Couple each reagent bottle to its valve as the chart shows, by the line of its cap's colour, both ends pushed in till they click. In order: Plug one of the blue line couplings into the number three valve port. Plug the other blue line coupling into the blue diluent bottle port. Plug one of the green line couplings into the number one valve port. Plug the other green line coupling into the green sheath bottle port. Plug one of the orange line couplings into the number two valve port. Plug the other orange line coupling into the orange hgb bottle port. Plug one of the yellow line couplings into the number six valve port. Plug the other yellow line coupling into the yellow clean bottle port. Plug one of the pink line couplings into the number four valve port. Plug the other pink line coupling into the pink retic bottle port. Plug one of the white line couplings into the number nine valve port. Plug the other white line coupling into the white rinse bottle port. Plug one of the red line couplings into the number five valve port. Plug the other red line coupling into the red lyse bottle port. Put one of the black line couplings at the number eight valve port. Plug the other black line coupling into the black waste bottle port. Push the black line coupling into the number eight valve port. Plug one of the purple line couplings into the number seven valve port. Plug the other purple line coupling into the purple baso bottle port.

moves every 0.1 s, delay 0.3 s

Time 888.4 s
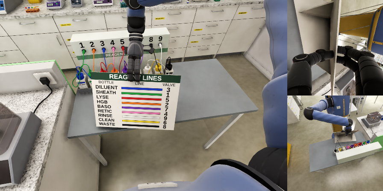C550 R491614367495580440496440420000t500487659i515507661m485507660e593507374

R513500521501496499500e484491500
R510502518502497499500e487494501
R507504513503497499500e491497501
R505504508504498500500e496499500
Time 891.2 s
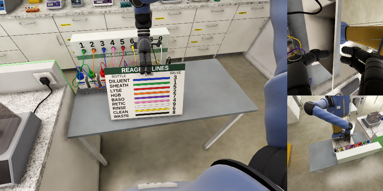C550 R503619387502587451505451413030t500473658i515526660m485526660e587497372

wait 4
R499497500
R499493502
R499488504
R499485506
R499483507
R498481508
R498477509
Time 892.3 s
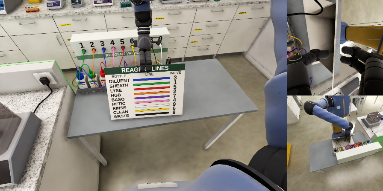C550 R503617388502587451505451413030t500473658i515526660m485526660e587496371

R499473508e490483494
R499468506e486471488
R500463501e485465483
R500459494e493470483
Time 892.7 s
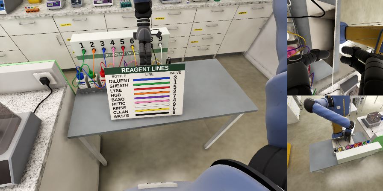C550 R503607393502587451505451413030t500473658i515526660m485526660e583488369

R502459483e504476484
R504463472e513478482
R505470466e514475478
R505477464e515479480
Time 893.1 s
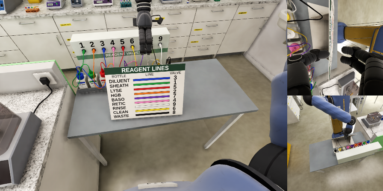C550 R503593393502587452505451413030t500473658i515526660m485526660e581477363

R503484469e514490487
R501490479e511497494
R500495489e505500498
hold
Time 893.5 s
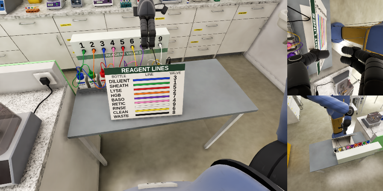C550 R505580380502588452505452412030t500473658i515526660m485526660e588467354

R499499498
hold
hold
hold
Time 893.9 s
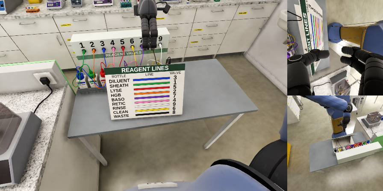C550 R506577374502587452505452413030t500473658i515526660m485526660e592466351

hold
hold
hold
hold
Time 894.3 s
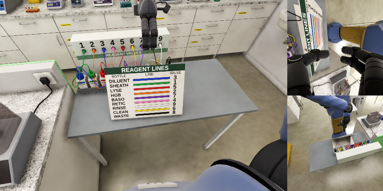C550 R506577374502587451505451413030t500473658i515526660m485526660e592466351

hold
hold
hold
hold
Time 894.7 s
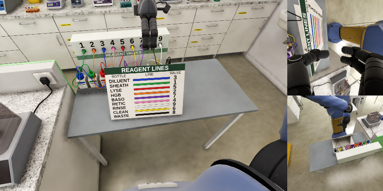C550 R506577374502587451505451413030t500473658i515526660m485526660e592466351

done
